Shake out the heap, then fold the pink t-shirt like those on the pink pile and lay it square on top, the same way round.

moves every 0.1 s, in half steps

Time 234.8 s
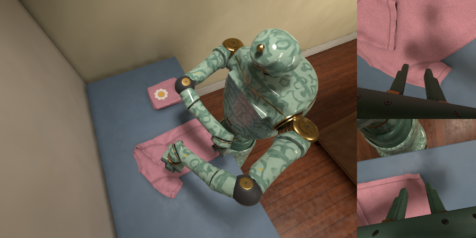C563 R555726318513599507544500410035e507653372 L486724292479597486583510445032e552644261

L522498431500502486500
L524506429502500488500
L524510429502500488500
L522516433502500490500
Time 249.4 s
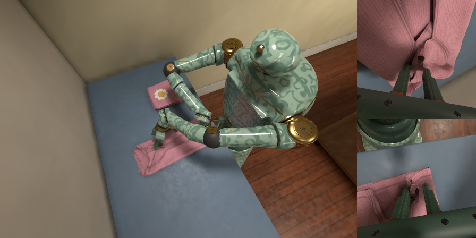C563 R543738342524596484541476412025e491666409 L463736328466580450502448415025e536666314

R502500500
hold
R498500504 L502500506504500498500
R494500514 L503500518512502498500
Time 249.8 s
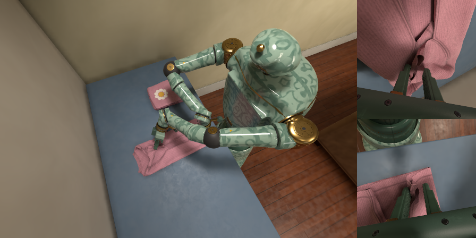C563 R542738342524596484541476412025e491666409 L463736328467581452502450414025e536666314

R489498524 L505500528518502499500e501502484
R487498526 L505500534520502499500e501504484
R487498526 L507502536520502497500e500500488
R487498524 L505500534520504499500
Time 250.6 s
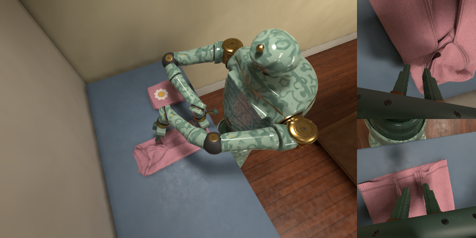C563 R536734352524596484541475412025e489663421 L466732341467591476498474404025e535664307

R477450519 L514442496
R475448523 L519438479
R473456527 L523446465
R475466533 L528454453
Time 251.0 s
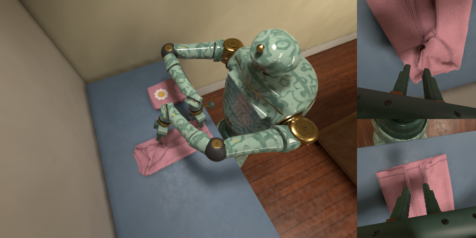C563 R530724357523596484541475412025e488655429 L470720336467591476498474403025e535656298

R483478527 L523468459
R493490516 L513484478
L504498494
hold
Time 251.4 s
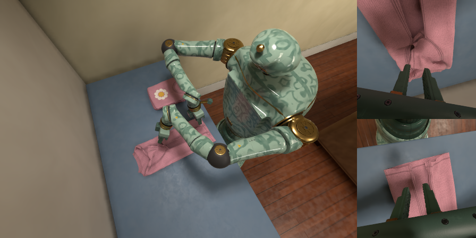C563 R529722360524596484541475412025e489653434 L472717332467591476498474403025e537652291

hold
hold
B499500500
B492498500
B478495500
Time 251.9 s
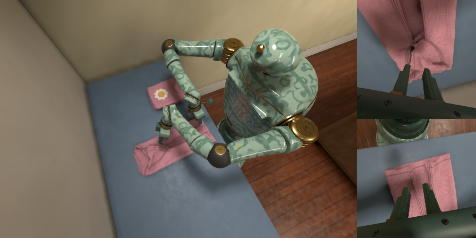C563 R530723361524596485541476412025e490653434 L473718332467592476498474403025e538653292

L506496504500500500500 B463493500
B451490500
B445489500
B444489499
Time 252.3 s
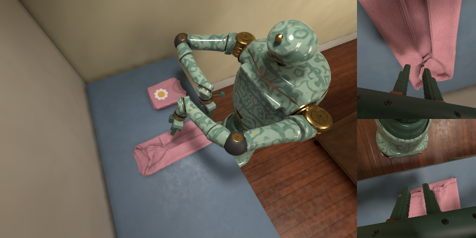C563 R548722373523596484541476412025e505652445 L491717345467591476498474403025e553652302

B449490499
B458491500
B472494500
B487498500
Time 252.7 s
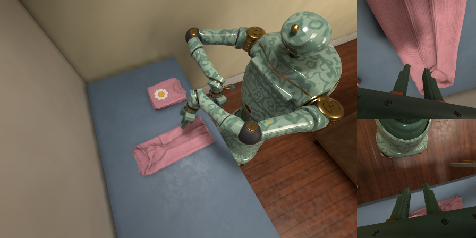C563 R561722382523596484541475412025e520653455 L504717354467591476497474404025e568653312

L496502496
hold
R500498500
hold
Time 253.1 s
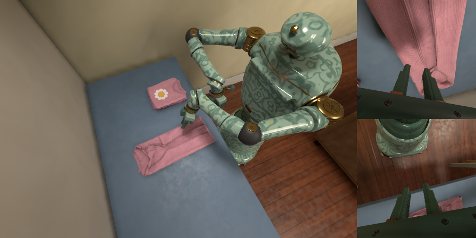C563 R561722381523596484541476412025e521652455 L504717353467591476497474403025e568653312

hold
hold
hold
hold
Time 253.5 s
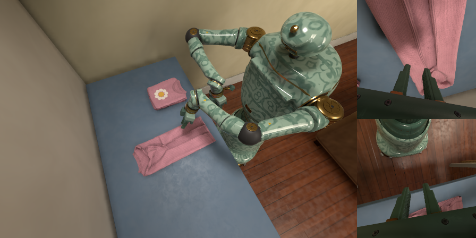C563 R560722381524596484541476412025e521652455 L504718353467592476497474403025e568652312

R496498500500496502508 L510498496500502498509
R490500498500490504500 L518500493500506498500
R486500496500482504500 L526500489500510496500
R482500493500478506500 L535500485500514494500
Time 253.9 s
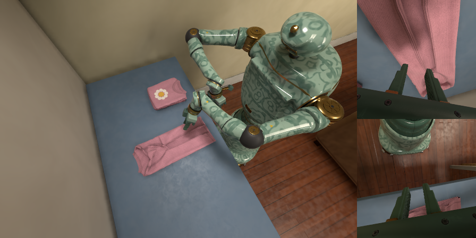C563 R558722380523596486549476416033e521652454 L508718351468592478492474404034e569652309

R476498495500474508500 L541500483500516492500
R474500495500472508500 L545500481500516492500
R474500493500470508500 L545500483500516492500
R476500493502470508500 L545502483500516492500
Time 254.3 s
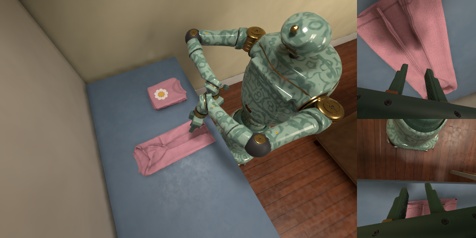C563 R553722379520598490566479428033e520652452 L517718348470594482479475405034e573651300

R476500495502470510500 L543502483500518492500
R478502495500472510500 L541502483500518490500
R478502495500470510500 L539504485500518490500
R478502495500470508500 L538504487500516492500
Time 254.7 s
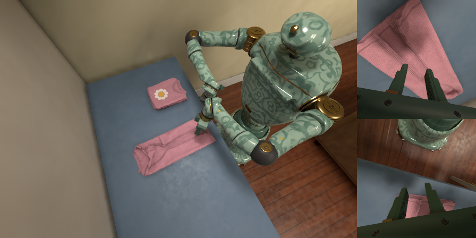C563 R548723378515599494582484444033e520652450 L525719345474595486465477409034e576651292

R480502495500470508500 L538504489500516492500
R480502495500472510500 L536504489500516490500
R482502495500472510500 L534506491500518490500
R482502495500470508500 L534506491500518492500
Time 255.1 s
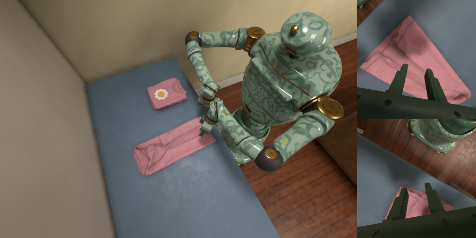C563 R544724377510599496592489463033e520652448 L532720342478597489453480414034e580652287

R484502495500470508500 L534506493500518492500
R484502495500470510500 L532506493500516492500
R484504497500470510500 L530506495500516492500
R484504497502472508500 L528508497500518492500
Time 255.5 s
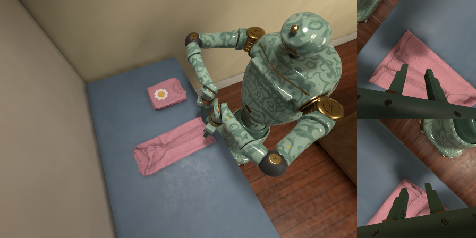C563 R540724376505600498599495484033e520653446 L539721341482598492442483420034e583653283

R488504498502472508500 L526508497500518490500
R488504498500470510500 L526508499500518490500
R490506498500470510500 L526508501500516492500
R490506498500472508500 L524510503500516492500
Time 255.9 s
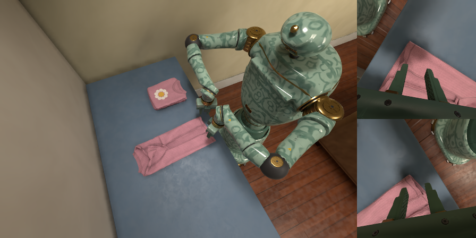C563 R538726375499600498600501505033e520654445 L544723341487599494431487428034e585654281

R490506498500470508500 L524512503500518492500
R490508498500470508500 L522514503500520492500
R492522498500470506500 L520528505500524492500
R496538500502470502500 L518542505500528494500
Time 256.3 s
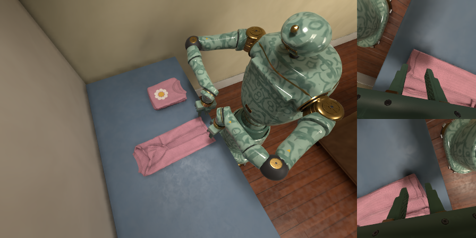C563 R536729375495600497596505527033e520657445 L548728342492600496420491440034e585657281

R496550500502472500500 L516554505500528494500
R496552500502476500500 L514556504500524494500
R498542500500482502500 L512546502500520496500
R500530500500486502500 L508532502500514498500
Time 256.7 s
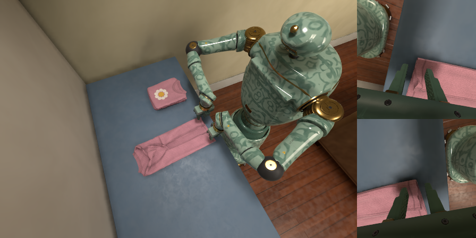C563 R535739375495600498591505542033e521664444 L551739342495600497411494455034e586665281

R500516500 L506516502
L502506502500502500500
hold
hold
hold
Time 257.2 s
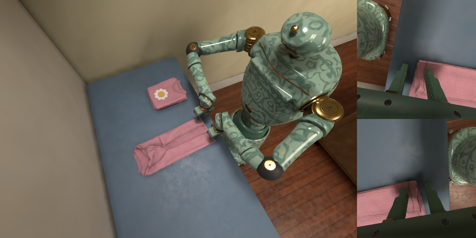C563 R535740375495600498590505544033e522666444 L551740342495600497410494456034e587667282

R500504500 L500504498
R500510500 L498508498
R502510500 L498510498
R502506500 L498506500
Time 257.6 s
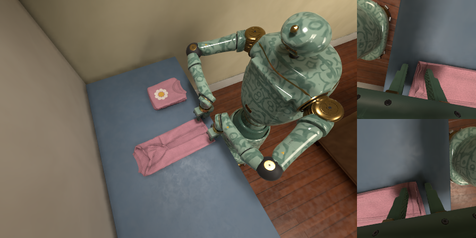C563 R535742375495600498590505543033e522667444 L551741342495600498410494456034e587668282

R502504500
R500504500
R500504500
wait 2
R500504500500500498493 L498504498500500500493
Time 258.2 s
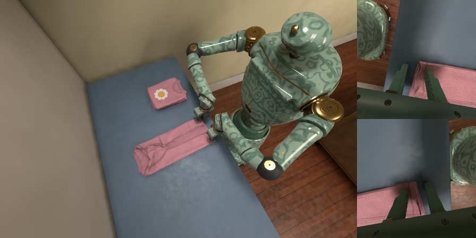C563 R535742375495600498590506543033e522667444 L550741342495600497410494456034e587668282

R498504498 L496502498
R494504498500500500487 L496502498500500498492
R494502498 L494504496
R494504498500500500493 L494502496500500500493
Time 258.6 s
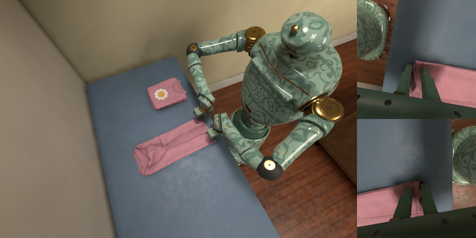C563 R534742374495600497590506543019e522667444 L550741342495600497410494456019e587668282

R492504498 L492502496
R494502498502500498494 L494504496500500500494
R492504498502500498494 L494504496500500500494
R494504498 L494504498
